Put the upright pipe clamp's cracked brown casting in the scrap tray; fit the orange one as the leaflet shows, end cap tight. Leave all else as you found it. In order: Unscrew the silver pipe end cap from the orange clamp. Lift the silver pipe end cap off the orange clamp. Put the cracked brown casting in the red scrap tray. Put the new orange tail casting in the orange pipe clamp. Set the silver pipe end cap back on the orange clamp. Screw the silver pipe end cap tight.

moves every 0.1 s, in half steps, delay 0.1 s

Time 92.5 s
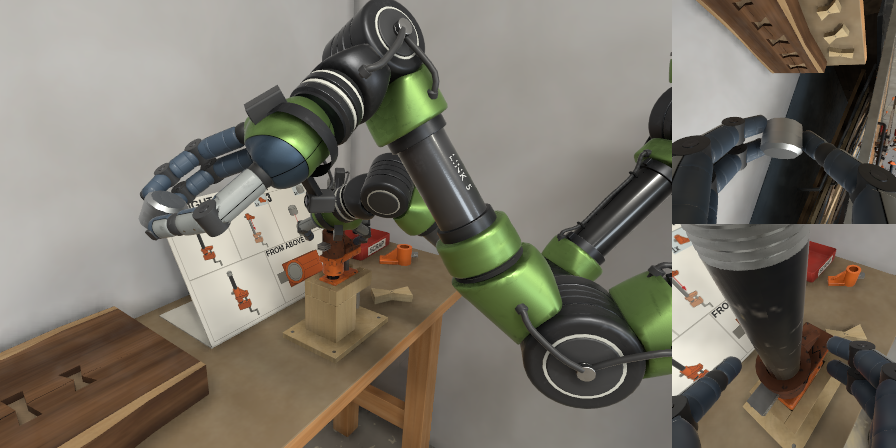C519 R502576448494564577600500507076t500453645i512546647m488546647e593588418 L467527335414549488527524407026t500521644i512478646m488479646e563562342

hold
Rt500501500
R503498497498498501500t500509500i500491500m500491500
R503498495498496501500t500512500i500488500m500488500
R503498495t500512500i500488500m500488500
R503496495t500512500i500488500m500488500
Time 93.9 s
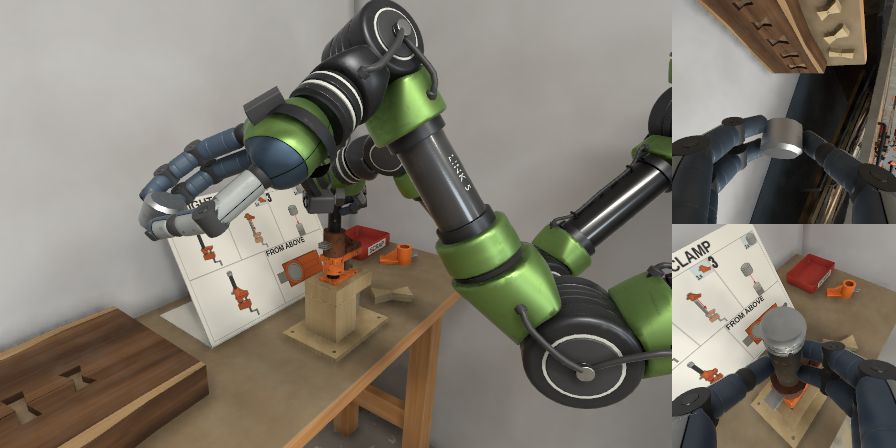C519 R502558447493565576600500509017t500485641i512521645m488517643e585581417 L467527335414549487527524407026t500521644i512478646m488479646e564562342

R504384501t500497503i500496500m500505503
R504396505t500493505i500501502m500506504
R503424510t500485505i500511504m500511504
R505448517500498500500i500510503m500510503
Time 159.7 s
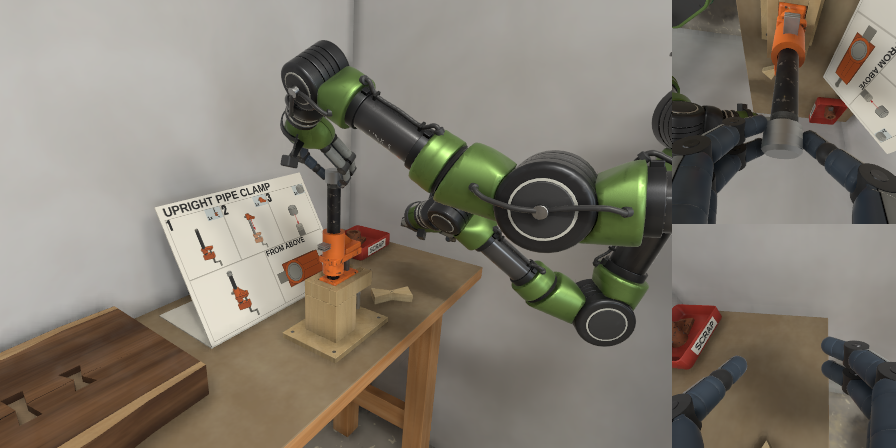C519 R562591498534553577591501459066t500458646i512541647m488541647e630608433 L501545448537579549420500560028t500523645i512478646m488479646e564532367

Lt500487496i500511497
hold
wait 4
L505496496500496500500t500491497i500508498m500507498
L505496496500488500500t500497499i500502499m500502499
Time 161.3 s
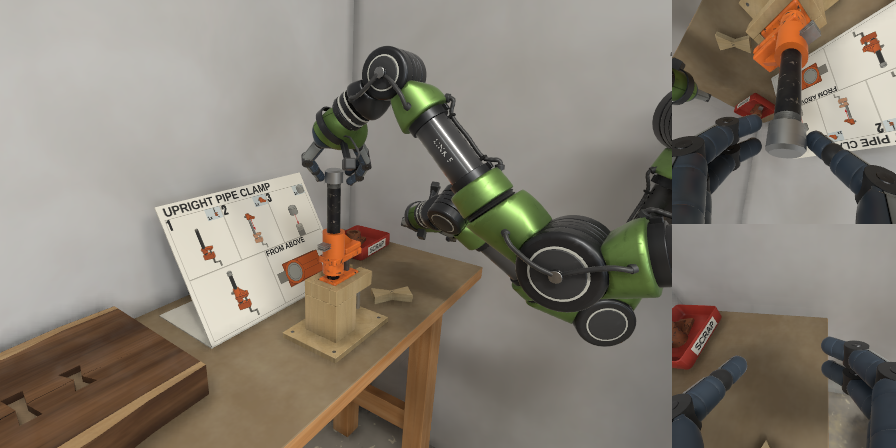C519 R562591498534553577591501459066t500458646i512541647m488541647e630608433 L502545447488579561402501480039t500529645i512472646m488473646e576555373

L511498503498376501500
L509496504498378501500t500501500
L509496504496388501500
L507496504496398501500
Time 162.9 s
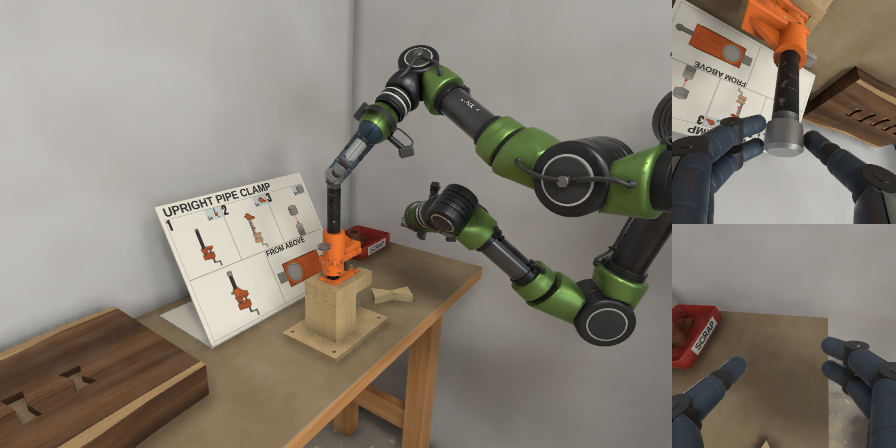C519 R562591498534553577591501459066t500458646i512541647m488541647e630608433 L503545448440579513480501402032t500525645i512477646m488476646e588532393

Lt500487496i500508498m500508498
Lt500478491i500514495m500515495
Li500515494m500515494
L501498496500520500500t500480493i500516495m500517495
L500498494500548500500t500482494i500516495m500516495
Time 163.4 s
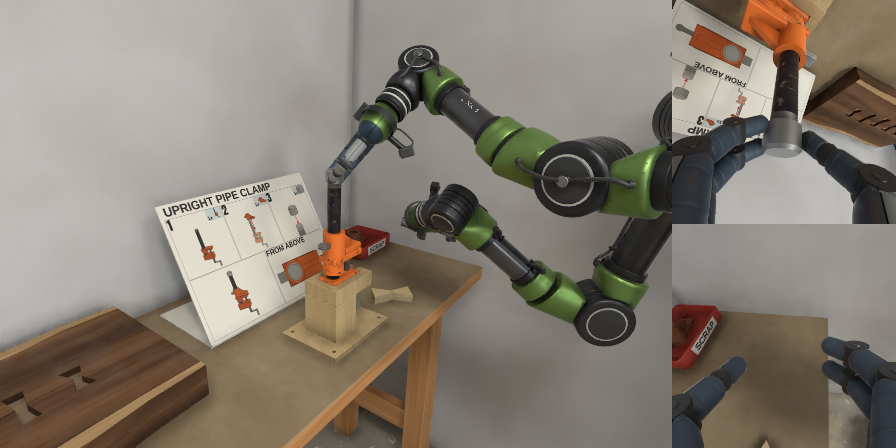C519 R562591498534553577591501459066t500458646i512541647m488541647e630608433 L503545448440579513480501402027t500522644i512478646m488478646e588532393

L497498490499574502500
L497498488499594502500i500515495
L494498487501614502500m500515495
L493498490501628502500
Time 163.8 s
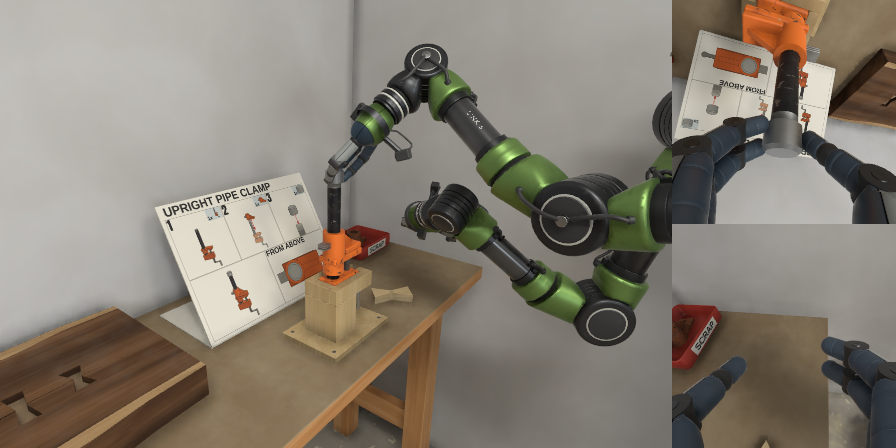C519 R562591498534553577591501459066t500458646i512541647m488541647e630608433 L502545448448579532448500415027t500522644i512479646m488478646e587546388

L489498491501638502500t500483494i500514496m500514496
L488498493501640502500
L488498495502642501500i500513496
L489498499504630501500t500484495
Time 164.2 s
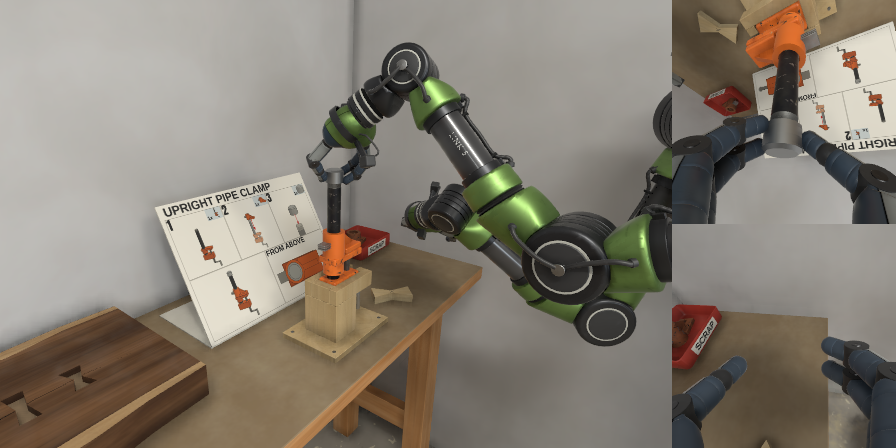C519 R562591498534553578591501459066t500458646i512541647m488541647e630608433 L502545448484580558404500473027t500522644i512478646m488478646e578554375

L492498500504612501500
L492498502504594499500
L496498501502580499500
L498498501502556499500
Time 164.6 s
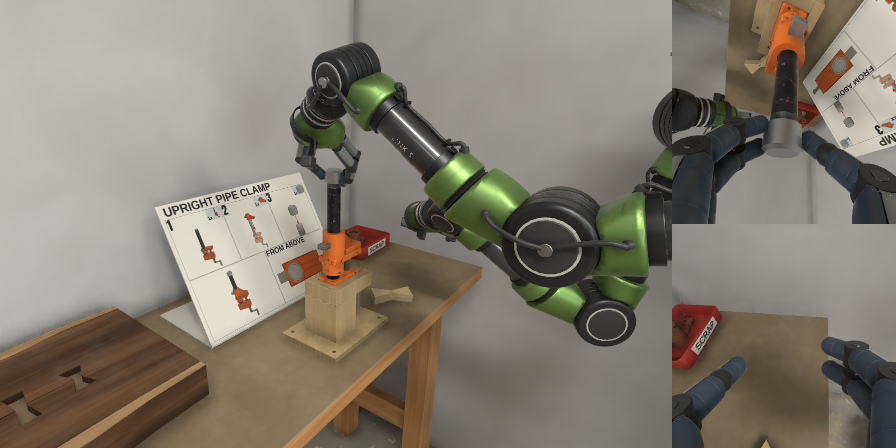C519 R561591498534553578591501459066t500458646i512541647m488541647e630608433 L501545448525580555409501541027t500522645i512478646m488478646e567542368

Lt500485495m500513496
Li500512496
Lt500486495
hold
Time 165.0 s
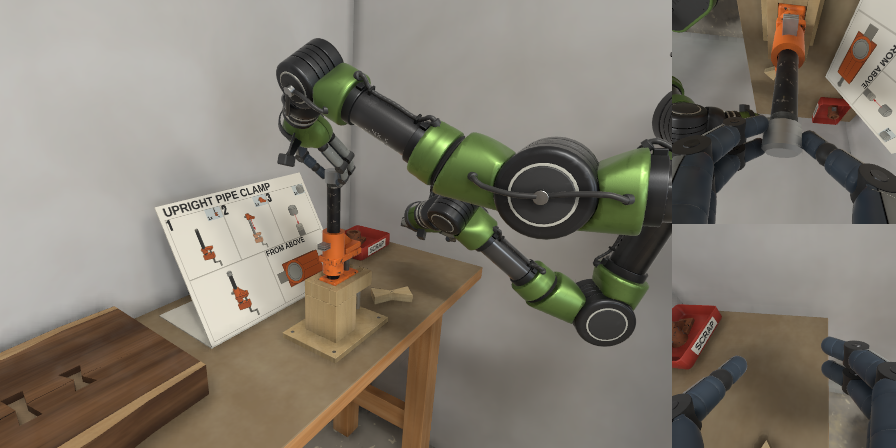C519 R562591498534553578591501459066t500458646i512541647m488541647e630608433 L501545448538579548421501562027t500522645i512478646m488478646e563529367

hold
L503498497502496499500t500493498i500506498m500506498
L505498496502488499500t500499500i500501500m500501500
L507498496501468502500t500502500i500499500m500499500
L509498495501444502500t500503500i500497500m500498500
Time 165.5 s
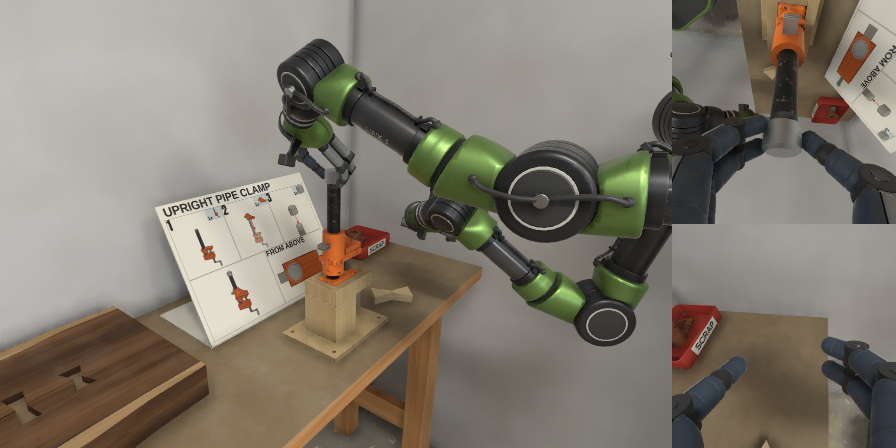C519 R562591498534553577591501459066t500458646i512541647m488541647e630608433 L501545448537579549420501560029t500523645i512478646m488477646e563531367

L511498495500416500500t500504500i500496500m500497500
L513498494500396500500m500497500
L513498496500384500500i500498500
L516498498501378502500i500498500m500498500
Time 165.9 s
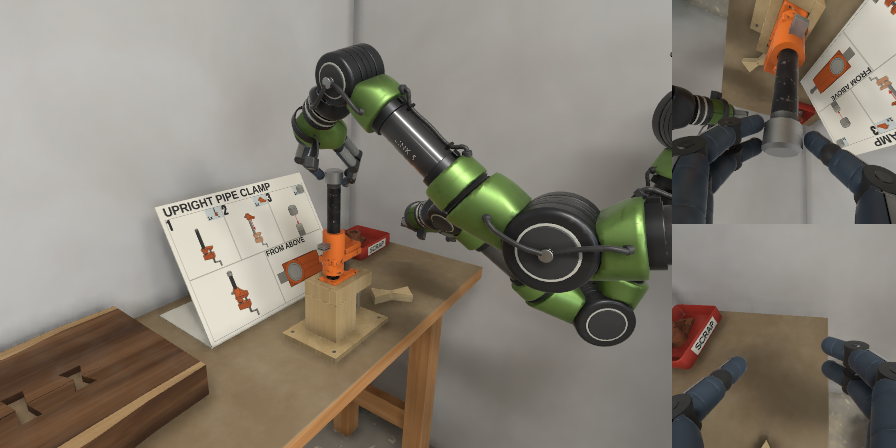C519 R562591498534553577591501459066t500458646i512541647m488541647e630608433 L501545448515579559403501524036t500527645i512474646m488474647e570548369

L515498500501376502500t500502500
L513498501501376502500m500499500
L511496503498376501500
L509496504498376501500
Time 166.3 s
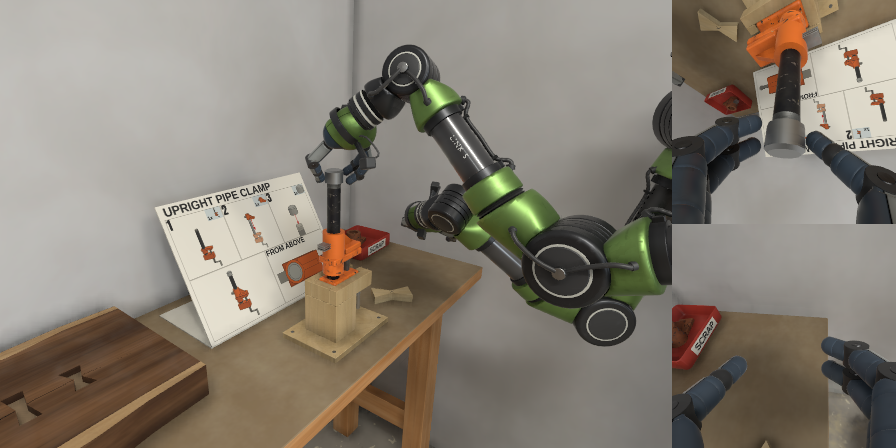C519 R562591498534553577591501459066t500458646i512541647m488541647e630608433 L502545448474579556410501456039t500529645i512472646m488472647e581556378

L509494504499386502500
L507496504499396502500
L507496504499414502500
L506494500498444501500
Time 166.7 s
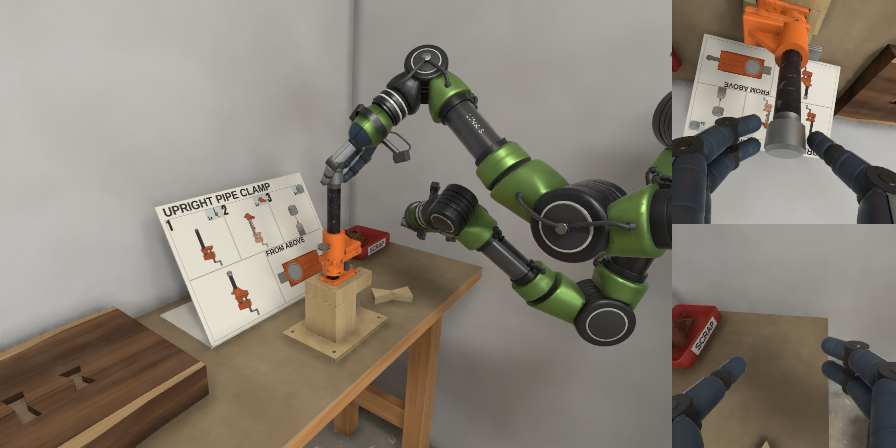C519 R562591498534553577591501459066t500458646i512541647m488541647e630608433 L502545448445579528456501410040t500529645i512472646m488472647e587544389

L505496496498472501500
hold
hold
hold
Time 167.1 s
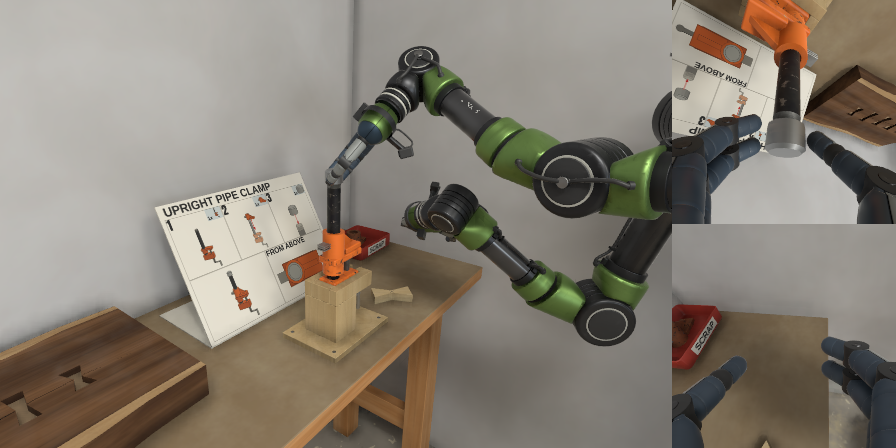C519 R562591498534553578591501459066t500458646i512541647m488541647e630608433 L503545448440579513479500402040t500529645i512472646m488472647e588532393

hold
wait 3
L501498498
hold
hold
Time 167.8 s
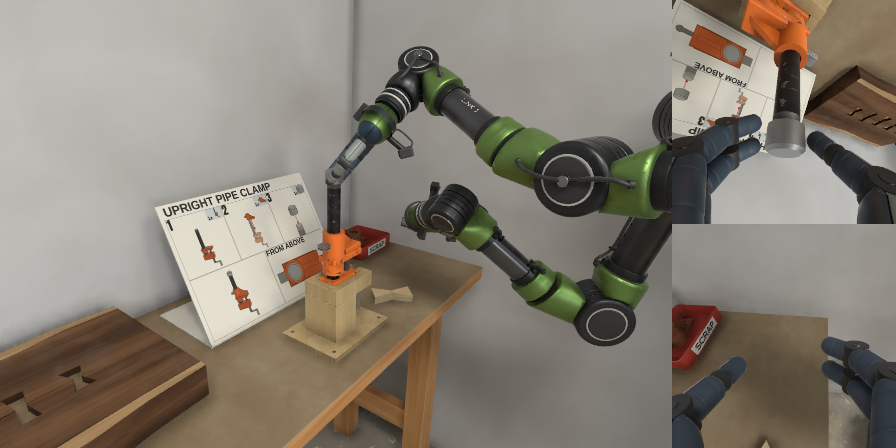C519 R562591498534553577591501459066t500458646i512541647m488541647e630608433 L503545448440579513479500402040t500529645i512472646m488472647e588532393

hold
Lt500496500i500504500m500505500
hold
Li500504500m500505500
Lt500501500i500504500m500504500
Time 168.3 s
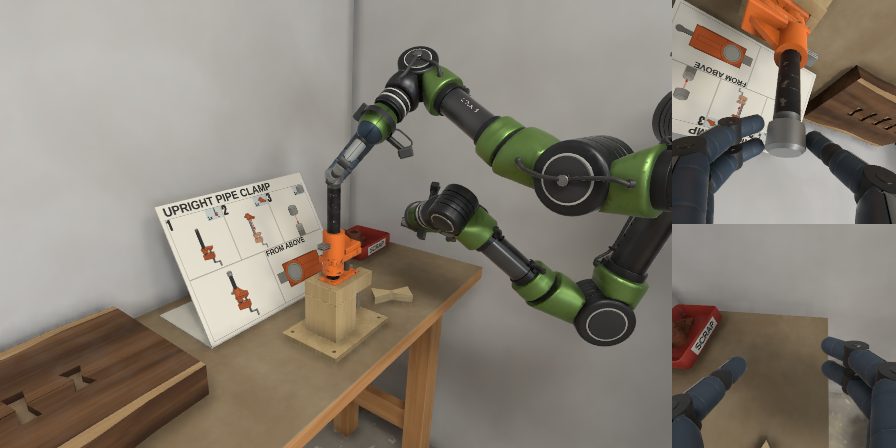C519 R562591498534553577591501459066t500458646i512541647m488541647e630608433 L502545449440579513479500402034t500527645i512475646m488476647e588532393

Lt500497499i500502499m500502499
Lt500488497i500508498m500508498
Lt500478493i500514496m500514495
Lt500476490i500517494m500518493
L503498497500508500500t500478491
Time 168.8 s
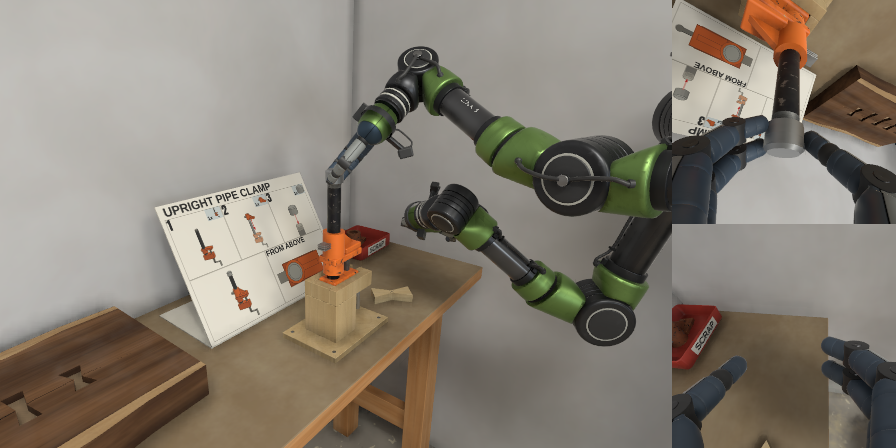C519 R562591498534553577591501459066t500458646i512541647m488541647e630608433 L502545449440579513479500402028t500523644i512478646m488479646e588532393

L501498496500534500500i500518494m500519494
L500498492500560500500t500480492m500518494
L499498488501580502500
L498500486501602502500t500481493m500517494
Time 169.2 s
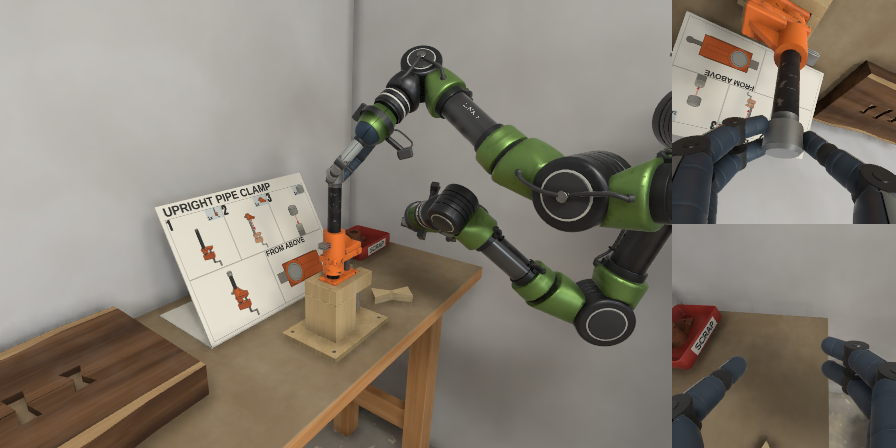C519 R562591498534553577591501459066t500458646i512541647m488541647e630608433 L503545449443579522465500406026t500522644i512478646m488479646e587539391

L496500487501620502500i500517495
L494500487501634502500
L493500490501638502500
L492498492501640502500t500482494i500516495m500516495
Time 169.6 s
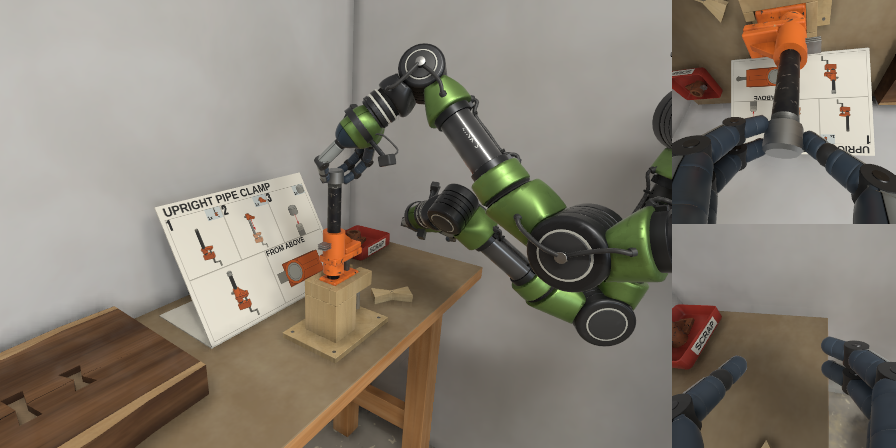C519 R562591498534553577591501459066t500458646i512541647m488541647e630608433 L502545448467579551416501446027t500522644i512478646m488479646e582554380

L490498494502638501500
L491498496502622501500
L493498498504604501500t500483494i500515495m500515495
L496498499504588499500
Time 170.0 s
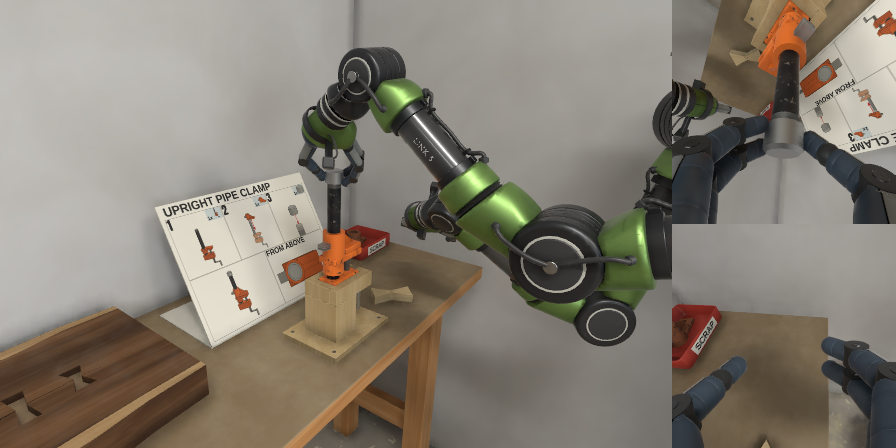C519 R561591498534553577591501459066t500458646i512541647m488541647e630608433 L501545448513580559402501520027t500523644i512479646m488480646e570549370

L498498499502568499500i500514495m500514495
L499498498502542499500t500484495i500514496
hold
hold
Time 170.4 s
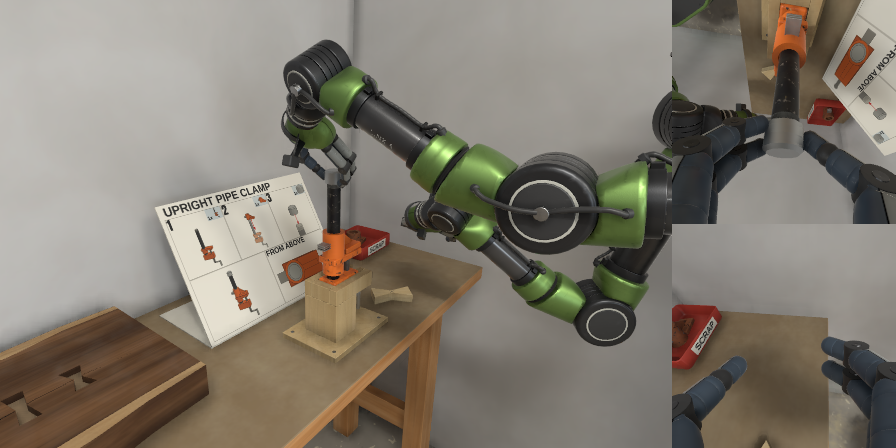C519 R562591498534553577591501459066t500458646i512541647m488541647e630608433 L501545448537579549419501559027t500523644i512479646m488480646e564532367

hold
hold
L503498497500496500500t500488496i500510497m500510497
L503498495500488500500t500496499i500503499m500503499
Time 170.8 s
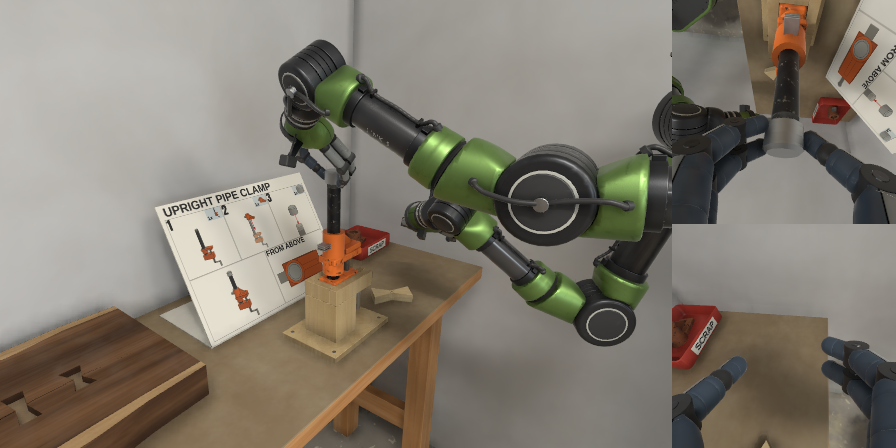C519 R562591498534553577591501459066t500458646i512541647m488541647e630608433 L501545448538579548421500561027t500523644i512479646m488480646e563531367

L505498495501468502500t500501500i500499500m500499500
L507498494501444502500t500502500i500498500m500498500
L511500495501416502500t500503500i500497500m500497500
L513500496502396499500t500503500i500497500m500497500
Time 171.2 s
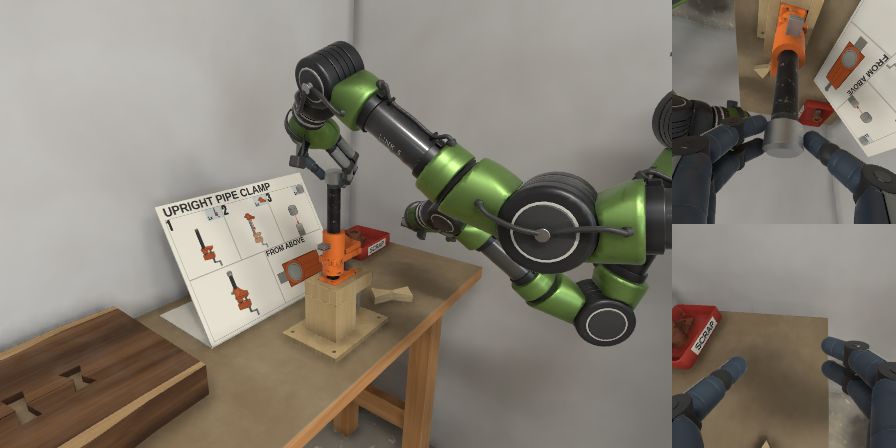C519 R562591498534553577591501459066t500458646i512541647m488541647e630608433 L501545447527579555410500544032t500526645i512477646m488477646e565539367

L514498498502384499500i500497500
L515496500502380499500i500497500m500497500
L513496501500378500500t500501500m500497500
L511496501499376502500i500498500
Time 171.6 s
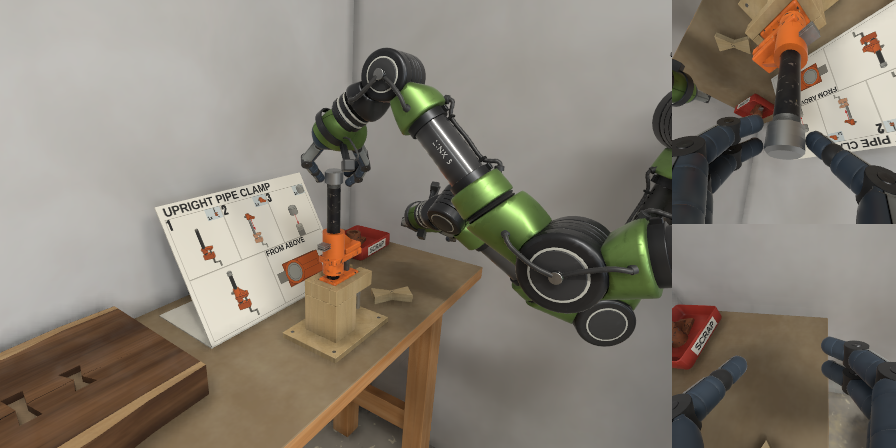C519 R562591498534553577591501459066t500458646i512541647m488541647e630608433 L502545448489579561402501480037t500528645i512473646m488474646e576555373

L509498504499376502500t500501500
L510496506499378502500m500499500
L508496506498386501500
L507496504498398501500
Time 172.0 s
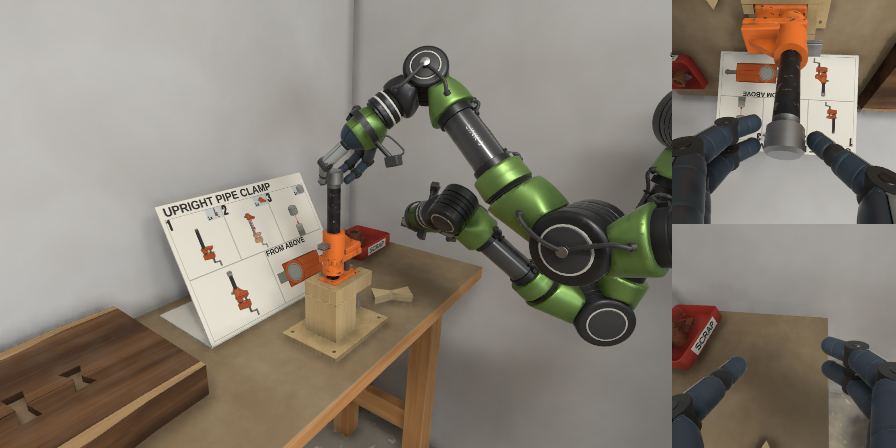C519 R562591498534553577591501459066t500458646i512541647m488541647e630608433 L502546448452579539437501422040t500529645i512472646m488472646e585552384

L507496502498414501500
L506496498498444501500
L505496496498472501500
hold
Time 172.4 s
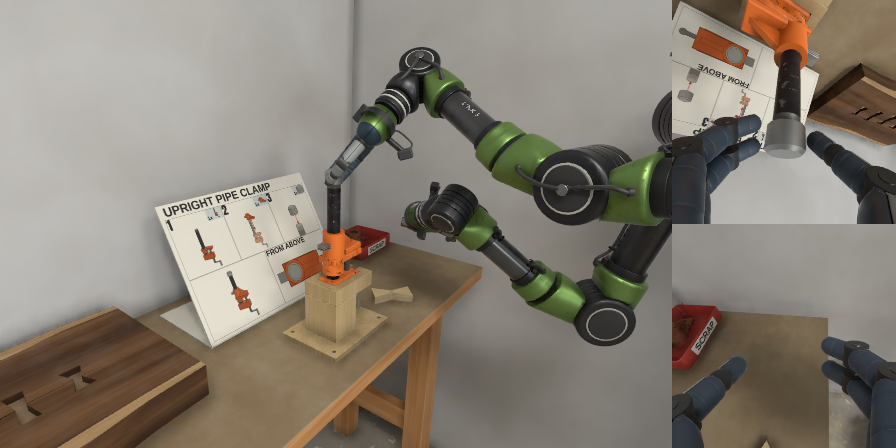C519 R562591498534553577591501459066t500458646i512541647m488541647e630608433 L502545448440579514478500402040t500529645i512472646m488472646e588535393

hold
hold
Li500501500m500501500
Lt500496500i500504500m500505500
hold
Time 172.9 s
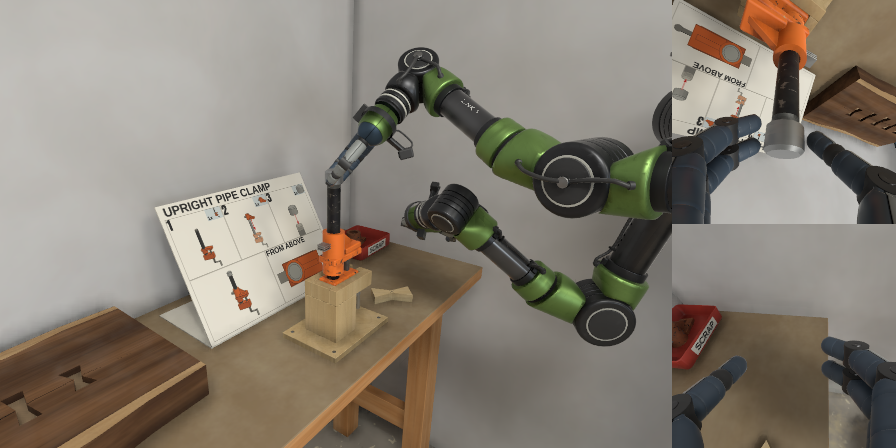C519 R562591498534553577591501459066t500458646i512541647m488541647e630608433 L503545448440579512480500402040t500529645i512472646m488472646e588532393

Li500504500
Lt500496500i500504500m500504500
Lt500499500i500500501m500501500
Lt500493498i500505499m500506499
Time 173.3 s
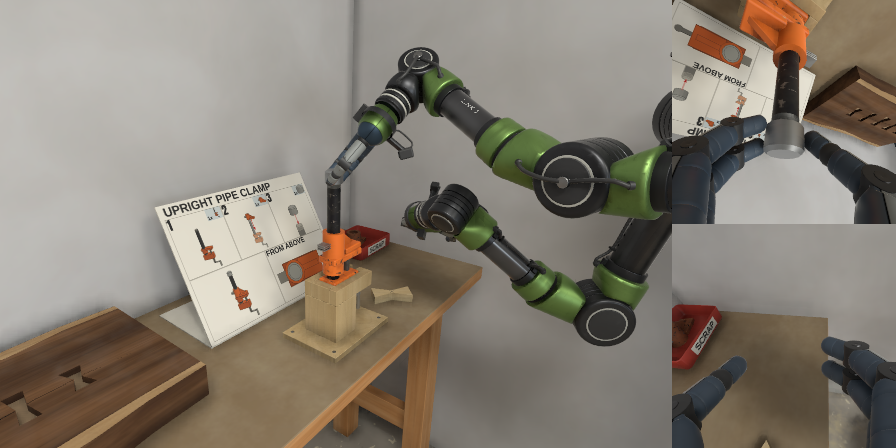C519 R562591498534553577591501459066t500458646i512541647m488541647e630608433 L503545448440579512480500402031t500525645i512477646m488477646e588532393

Lt500483494i500512496m500513496
Lt500476490i500518493m500518493
L501498496500520500500t500479491i500516494
L500498494500548500500t500479492i500516495m500518494
L497496490500572500500
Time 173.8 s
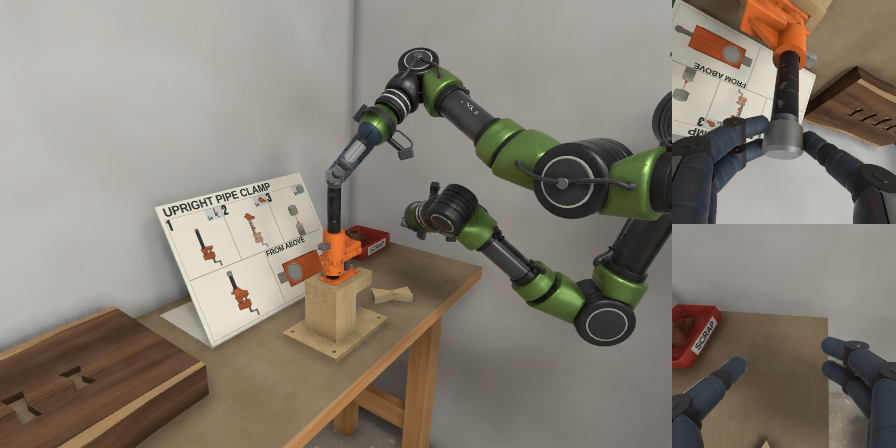C519 R562591498534553577591501459066t500458646i512541647m488541647e630608433 L503545448440579514478500403026t500522644i512479645m488479646e588533393

L497498488500592500500
L494498487501612502500t500480493
L492498488501628502500t500481493
L491498490501636502500m500517494
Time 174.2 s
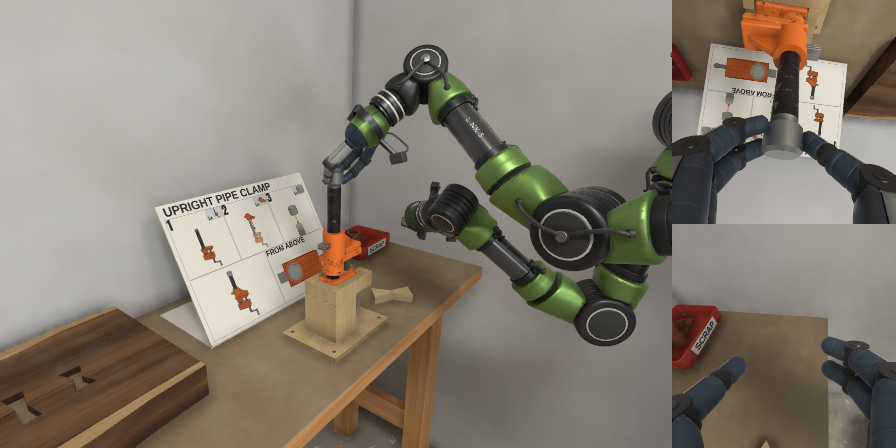C519 R562591498534553577591501459066t500458646i512541647m488541647e630608433 L502546448455580540435501424026t500522644i512478646m488479646e585550385

L490498493501640502500
L489498497502642501500t500482493i500515495
L489496497504632501500
L491496498504614501500t500483494
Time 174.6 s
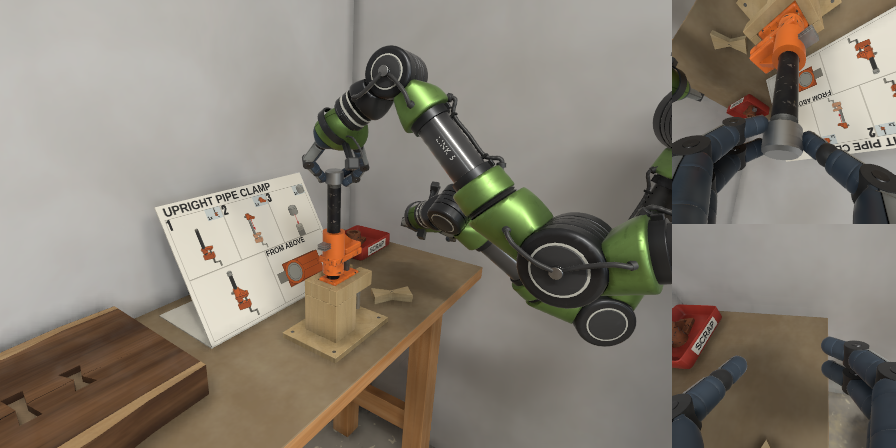C519 R562591498534553578591501459066t500458646i512541647m488541647e630608433 L502546448496580560400501493026t500522644i512478646m488479646e575553373

L494496500504596501500
L496496501504580501500
L498496501502554501500
L501496498
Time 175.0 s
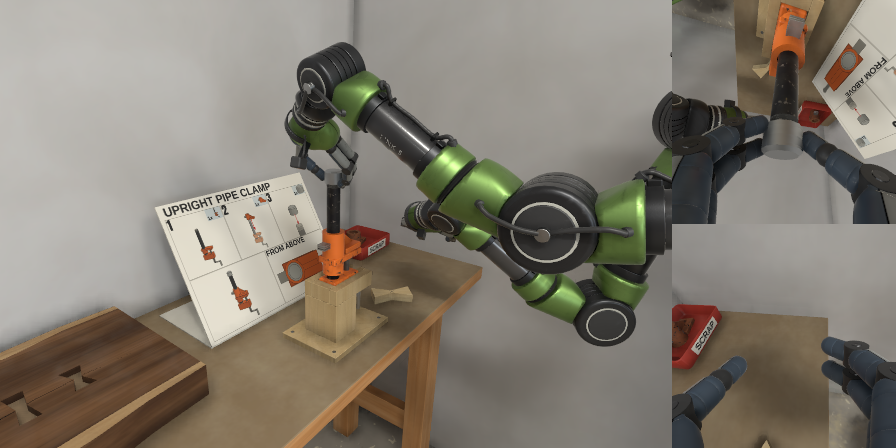C519 R561591498534553578591501459066t500458646i512541647m488541647e630608433 L501546448532579552414501551026t500522644i512478646m488479646e565537368

hold
L503496497502502499500
hold
hold
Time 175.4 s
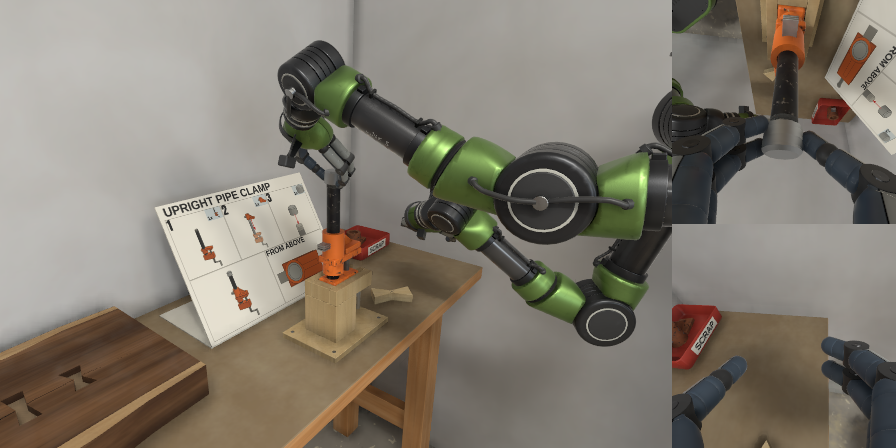C519 R562591498534553577591501459066t500458646i512541647m488541647e630608433 L501546448538579548421500561027t500522644i512478646m488479646e563530367

hold
Lt500484495i500514496m500516495
L503496497501496502500t500492498i500507499m500508498
L505496496501488502500t500500499i500499500m500499500
L507498494501468502500t500501500i500499500m500499500
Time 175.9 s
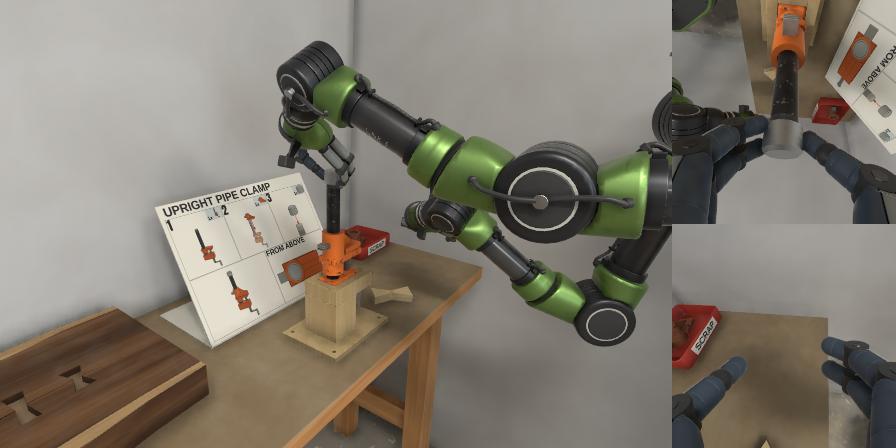C519 R561591498534553577591501459066t500458646i512541647m488541647e630608433 L501545448538579548421501561027t500522644i512478646m488478646e563530367

L507498494500444500500t500502500i500497500m500497500
L511500495500416500500t500503500i500497500m500497500
L513498496500396500500
L514498498501384502500m500497500
